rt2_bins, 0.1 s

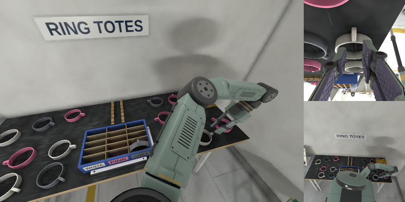R 517 -426 65, -3 62 -79, -100 -5 0, 26. Base. Head -13 40. Camera 239 -19 550, 75 -17 -64, -22 -97 0

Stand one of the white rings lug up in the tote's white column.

0 128 128 124 128 128 128 199 128 128 128 128 128
